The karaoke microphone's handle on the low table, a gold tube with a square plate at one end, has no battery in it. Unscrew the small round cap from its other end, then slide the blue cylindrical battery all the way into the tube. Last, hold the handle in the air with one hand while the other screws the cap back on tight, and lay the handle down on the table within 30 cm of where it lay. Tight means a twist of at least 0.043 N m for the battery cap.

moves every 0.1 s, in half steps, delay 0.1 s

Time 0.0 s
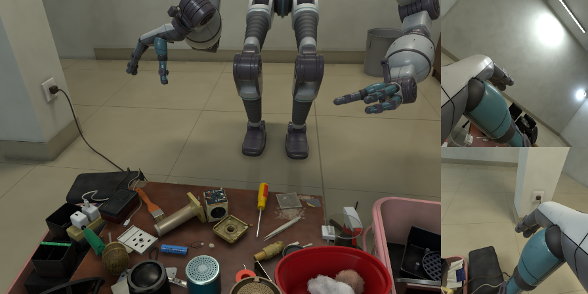C531 R439589509470590467418494557119t521486652i530630654m506630655e481591615 L584595456404508474479537590119t521513652i530370654m506370654e680566586

hold
Ri499500500m500498500
Ri497500500m500476498
Ri494500500m501446482
Ri493500499m502435454
Rm502455450
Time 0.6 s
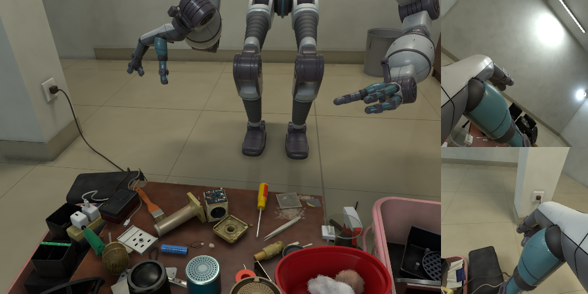C531 R439589509470590467418494557094t521486652i524628654m507573632e481591615 L584595456404508474479537590119t521513652i530370654m506370654e680566586

Rm502482466
hold
Rm500498492
Ri500499500m500499494
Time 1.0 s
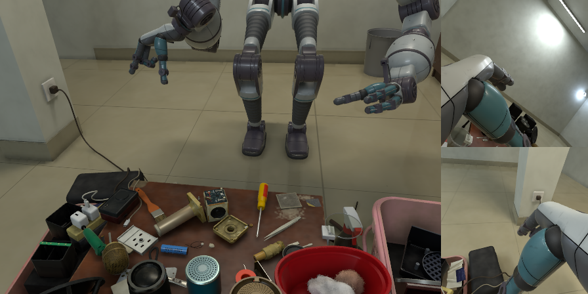C531 R439589509470590467418494557083t521486652i522626654m508554597e481591615 L584595456404508474479537590119t521513652i530370654m506370654e680566586

R494504492497498505500t500503501i500496501m500500496 L489502495503498497500t500497501i500503501m500504500
R482508479493496511500t500507501i499494500 L470504489508496492500t500493501i500507501m500507500
R468514463489492520500t500510501i499494499e493494513 L441508480516494485500t500490501i500510501m500510500
R457520448483488529500t500510500i500495498e500492518 L419510470522492478500t500490500i500510500m500510500
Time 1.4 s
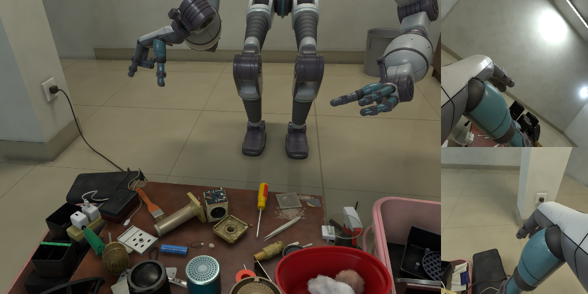C531 R436590506466587464418491556073t522492653i521616657m508554593e480591616 L580596454405513473479535591111t522508653i530377655m506375654e679567585

R453524437476480533500t500510500e494486534 L400512464527490474500t500490500i500509500m500510500
R454524433469472534500t500510500i500496499 L387514458530488468500t500490500i500509500m500511500
R463524433464466528500t500510500i500493500 L377516456533486467500t500490500i500510500m500511500
R472526436464460522500t500509499i500490496 L375516454533486465500t500489500i500510500m500511500
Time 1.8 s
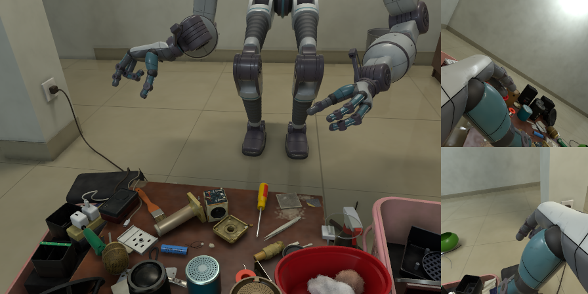C531 R426594490456568442412481544054t522507653i521608654m508554593e474587623 L556601445412538471476518595081t522493653i530391655m506391654e665579577

R483528440463456516500t501510493i501490490 L373516453533486465500t500489500i500510500m500510500e376578425
R491528444465452510500t502511485i502491485 L373514453533488465500t500490500i500510500m500510500
R498530450468450503500t502510483i503492486 L374516451533488465500t500492500i500504500m500505500
R501528453472448497500t501504490i502497492 L374518451533488465500t500498500i500505500m500504500
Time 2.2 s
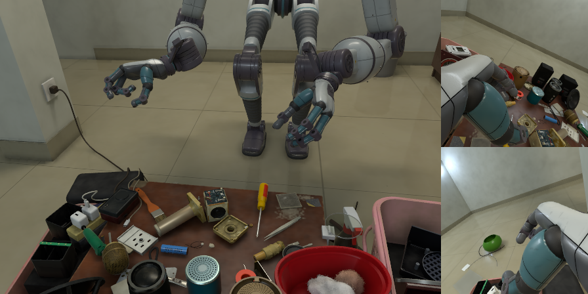C531 R424598478470551419405480523034t524520642i523595641m508554593e464580629 L535605437424560474471504596059t521482653i530403655m506403655e646591566

R505528460477446492500t500505494i501496496 L374518451533486465500t500498500e317538396
R509524463480446487500t500505497i499501504m500500499e404442516 L372518453533486465500t500498500i500504500e319518391
R510522467485448484500t501510496i500495503m500500497e400440505 L377516454531488466500t500491499i500507499m500504499e325500390
R509518471489450485500t500500499i500498498m500500501e412446497 L385516458530490468500t500501500i500500499m500501500e346482389
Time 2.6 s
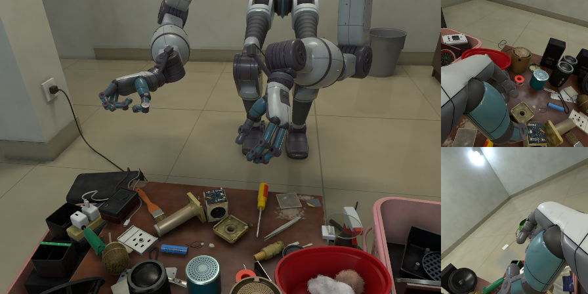C531 R427603469503538408401487491026t524527633i524592638m508554592e447570634 L510610427442580484461490592052t521478653i530407655m506405654e610599545

R510514476493452486500t500499500m500500501e430454493 L390516459530490470500t500502500i500498500e387464364
R510510478497452487500t500503499i501495495m500500498e437460489 L393514458527490472500e418446338
R510506478501454486500t500499501i500501500m500500501e443466482 L397516457525490471500m500499500e426430330
R510504476505450487500m500500501e439466473 L407516461525490475500e423422350
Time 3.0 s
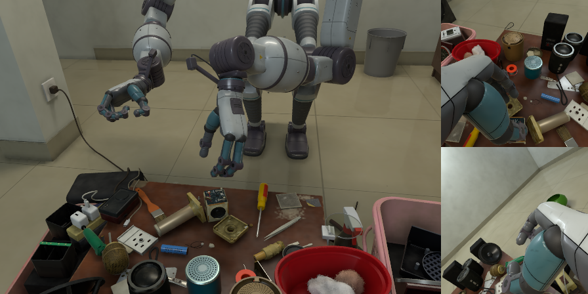C531 R431606464540533414410496456020t524530632i525586634m508554591e430560631 L486615418462592500451480585052t521478653i530406655m506406654e582589510

R510500474507446489500e433466461 L418512466522492478500e425418375
R507492473508444494500e422458448 L438508475518494484500e440428405
R507488473509444496500e414452438 L459506482513496489500e459444432
R506484475514444501500e409442427 L480504491e480468462
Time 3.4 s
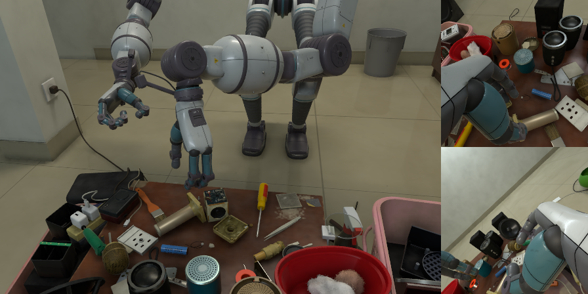C531 R435606459570534437432503427025t524527633i525590635m508554593e416554621 L473617412474596510443476579052t521478653i530406655m506406654e569574489

R504480476516444504500e409436418 L493502496502500499500
R498478481518446511500e406422412 L498500500
R493478486520448513500e411416409
R490478491522450518500
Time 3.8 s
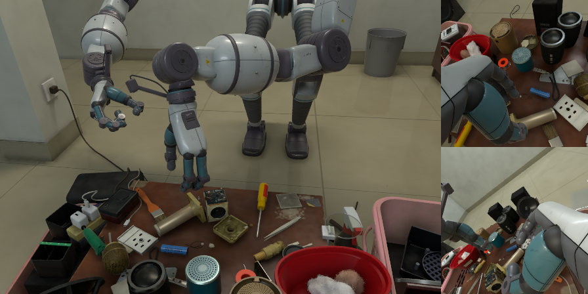C531 R436602457585544470463510408025t524527633i525590635m508554593e399540605 L472617412475596511443476578052t521478653i530406655m506406654e568572487

R486480497528454521500
R483482502533460524500
R482486506539466528500e461438431
R487492503537478525500e484476449
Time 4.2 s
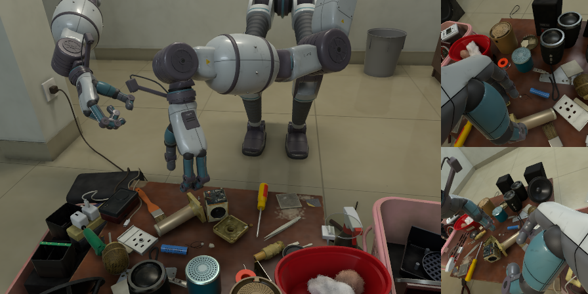C531 R433600458581559505486527405025t524527633i525590635m508554593e388525588 L472617412474596511443476579052t521478653i530406655m506406654e568573487

R494496499534488522500e492492457
R499498496525496516500
R499496494518498512500
R501498496508500508500
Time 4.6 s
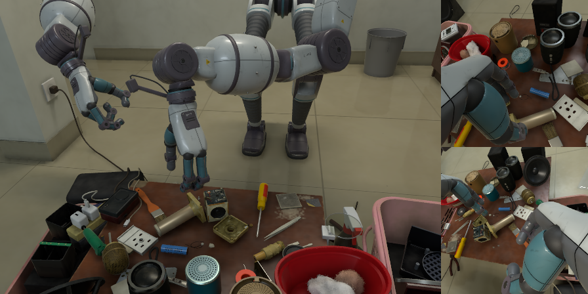C531 R431600458573566520487543410025t524527633i525590635m508554593e386523582 L472617412474596511443476579052t521478653i530406655m506406654e568573487

hold
hold
hold
R502510500e505524503 L500510502e481522528
R501528502502498500500e511556507 L500528502e456554562
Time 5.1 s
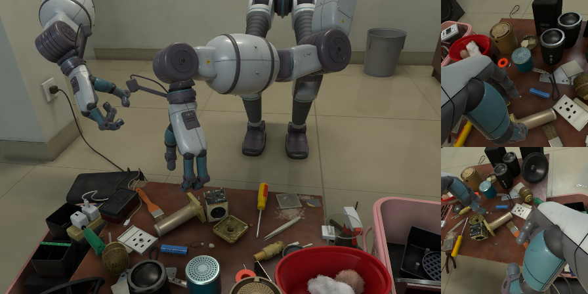C531 R432600458571567521486543411025t524527633i525590635m508554593e387524581 L472617412474596511443476579052t521478653i530406655m506406654e567574489

R501548502e515580508 L497550503e439578582
R498554500e515584508 L500558500500500500500e433578581
R500550498e513578507 L500552500e434568577
R500538498e511570507 L500538502e434556570
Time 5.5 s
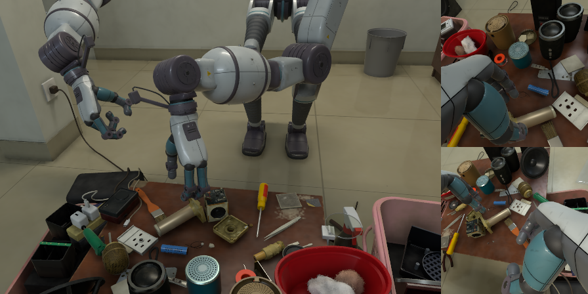C531 R432609458571567522486544411025t524527633i525590635m508554593e390541583 L472627412474596513444474578052t521479653i530406655m506406654e555589504

R500522500498500500500e506556508 L498520500e433540564
Re506534508 Le447516551
R500498500
hold
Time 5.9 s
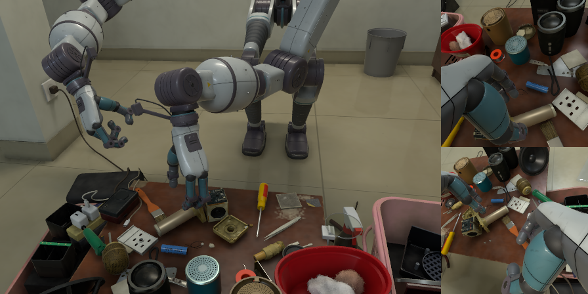C531 R432613458571567521486543411025t524527633i525590635m508554593e391548584 L472631412473596512444474578052t521479653i530406655m506406654e546594513

R500502500 L502502500
hold
R500500500 L500502502t500498500i500502500m500501500
L498514501t500499500i500501500m500500501e510504492
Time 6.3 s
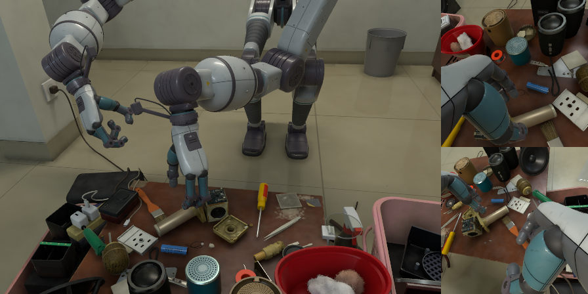C531 R432613458571567521486543411025t524527633i525590635m508554593e391548584 L472630412474596511443475579052t521479653i530406655m506406654e545593514

L496532499t500493499i500504499m500502499e526506479
L497552497500500498500t500499500i500501500m500501500e539508464
L492560500t500499500i500501500m500501500e543504459
L489566503t500493499i500505499m500503499e541502456
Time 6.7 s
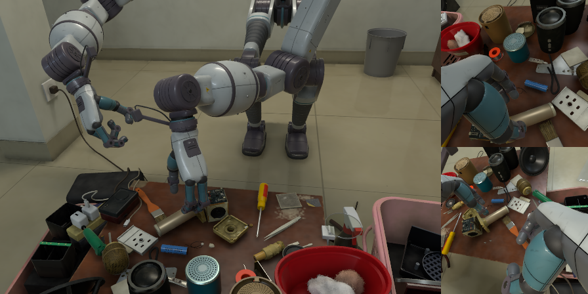C531 R432613458571567521486543411025t524527633i525590635m508554593e391548584 L471636412475596511443476579046t521474653i530409654m506407654e549594510

L488564505500502500500t500499500i500501500m500502500e537498457
L491554504t500496500i500503500m500502500e526498467
L491538504t500504501i500497501m500500501e515496479
L493522502e510498484
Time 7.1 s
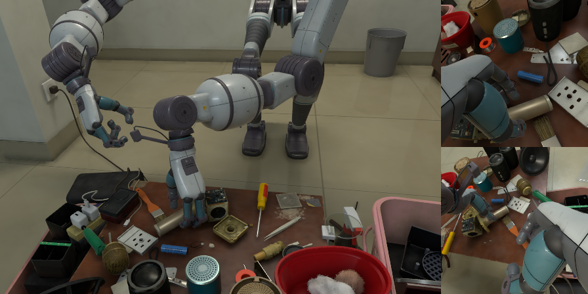C531 R432613458571567521486543411025t524527633i525590635m508554593e391548584 L469650413476596511444477579040t521471653i530412654m506409654e557594501

L496512501i500498500e510498486
L498508501t500501500e506498491
Le503498497
L500500500
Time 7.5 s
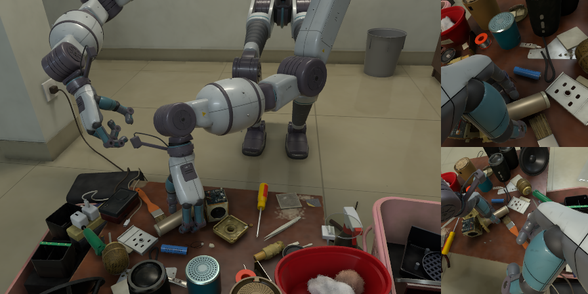C531 R432613458571567521486543411025t524527633i525590635m508554593e391548584 L468652413476596511444476579045t521475653i530410654m506409655e558593499

Lt500498500i500501500m500502500
Lt500495500i500504500m500505500
Lt500495500m500506500
Lt500496500i500504500m500506500
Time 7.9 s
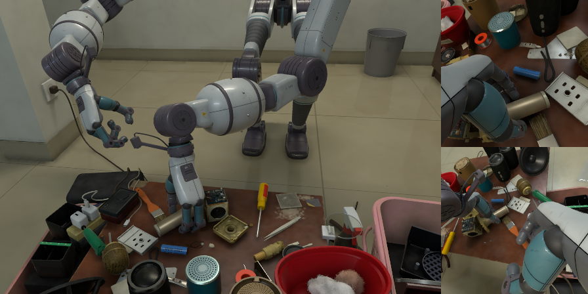C531 R432613458571567521486543411025t524527633i525590635m508554593e391548584 L468652413475596512444476579041t521473653i530411654m506411655e558593499

Lt500496500i500504500m500506500
Lt500496500i500504500m500506500
Lt500496500i500504500m500506500
Lt500501500i500504500m500500499
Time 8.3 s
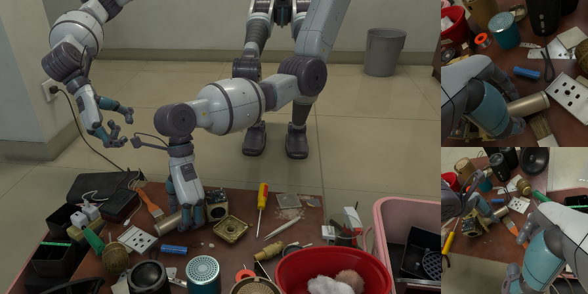C531 R432613458571567521486543411025t524527633i525590635m508554593e391548584 L468652413475596512444476579030t522468653i530417654m506418655e558593499

Li500505500
Lt501486497i500506498m500506498
Lt502471492i500514496m500511497
Lt504460486i499521492m501514495
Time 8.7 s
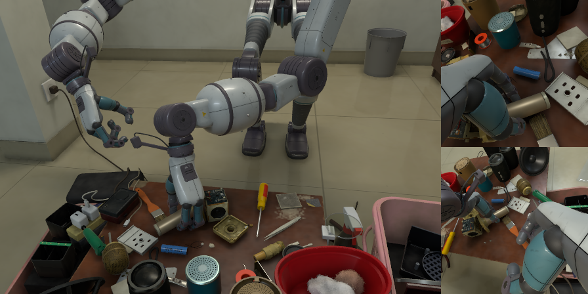C531 R432613458571567521486543411025t524527633i525590635m508554593e391548584 L468652413475596512444476579027t522468653i530420654m506420654e558593499

Lt504463486m501514495
Li500523491m501515494
Lt503464487i500523492
hold
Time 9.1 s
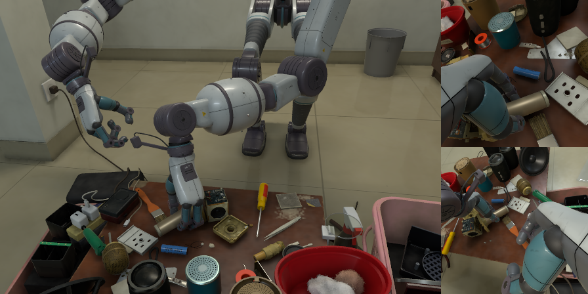C531 R432613458571567521486543411025t524527633i525590635m508554593e391548584 L468652413475596512444476579025t522465653i530419654m506420655e558593499

hold
R504498491505506503500 L498480500497500503500e515500487
R509496481513510507500 L497456497497502505500e532500471
R514492468520516513500 L496424493493506511500e551492449
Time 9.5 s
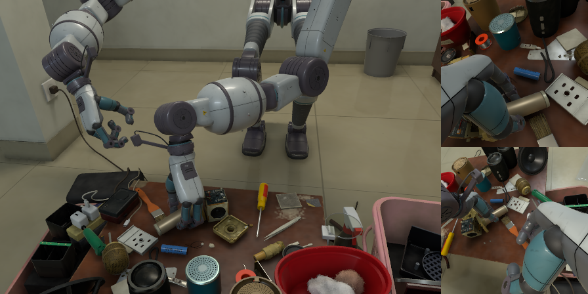C531 R432612457571567521482546413025t524527633i525590635m508554593e391548582 L468648413474596510445476580025t522465653i529419654m506420655e561593497

R520490460525522516500 L495406495492508515500e568486432
R527484449529530517500 L507390498487514521500e597486431
R531480442529538515500 L523392506483518529500e613504457
R532474434527542515500 L547416511479522536500e634526497
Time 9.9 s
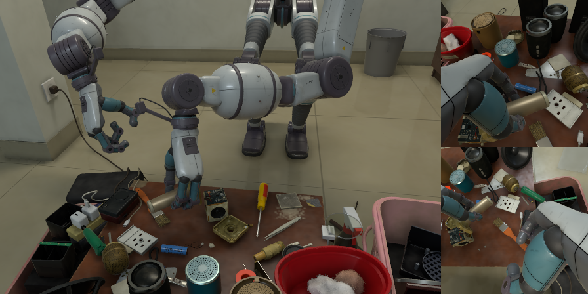C531 R436611449568570521464557426025t524527633i525590635m508554593e391549573 L468631412464593504453478585025t522465653i529419654m506420655e573592487

R535472432524544512500 L565446520478524540500e651540530
R538470435525544508500 L581474524478526542500e667542550
R541470442524546504500 L587486525475526543500e666540573
R541468448526544502500 L589494525473526543500e663528582
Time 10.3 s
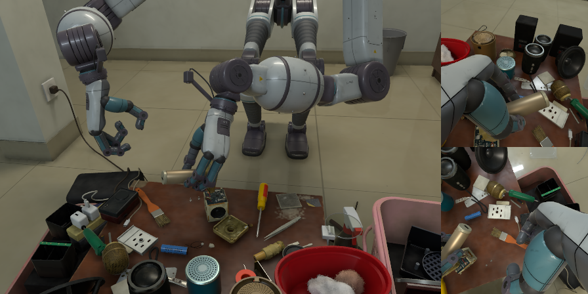C531 R443605435569571512441566452025t524527633i525590635m508554593e395556557 L480620415442581498473483595025t522465653i529419654m506420655e601598491

R542468455527544500500 L586496527475524543500e658510577
R547468458530542497500 L577496523479522538500
R554470464532540495500 L562498517482518531500
R563470470534536496500e532500409 L542498512486512523500
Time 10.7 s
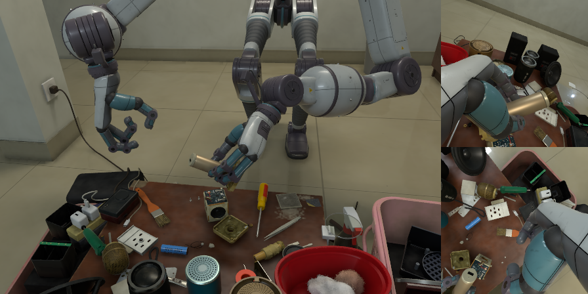C531 R454597425573568502432573490025t524527633i525590635m508554593e404562537 L496618421421561497493496600025t522465653i529419654m506420655e636600507

R574476477536534496500e520476410 L529498509492508517500
R590500485536530494500e513466419 L515498506496504509500
R599528491532524493500e512468431
R587548496522516495500e514482450 L500502500
